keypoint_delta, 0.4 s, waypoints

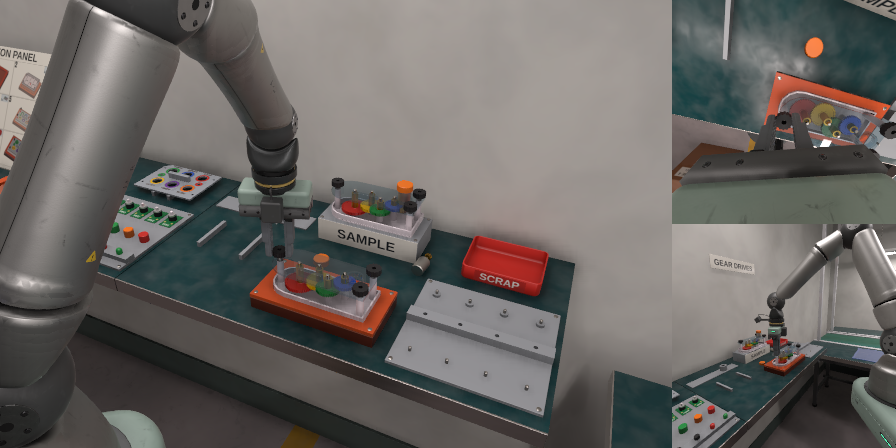R -94 511 729, 0 100 0, 100 0 -8, 22. Base. Camera 601, 0 54 84, 100 0 0

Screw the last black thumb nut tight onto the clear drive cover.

R501501501531500513469500486 B500500500
